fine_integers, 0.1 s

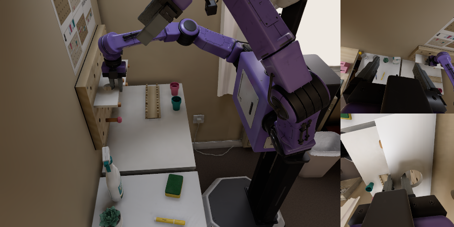R 652 -165 1067, 4 0 -100, 100 -1 4, 24. L 491 185 1484, 71 0 -71, 0 -100 0, 94. Base. Camera 465 750 1723, -4 -74 -67, -100 6 -2
65204,-16469,106716,22136,21882,410,2351,49146,18514,148362,-29013,37,-12041,9400,0,0,0

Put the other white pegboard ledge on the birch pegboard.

65218,-16467,106099,22122,21868,437,6,49080,18519,148390,-29008,38,-12050,9400,3,1,2
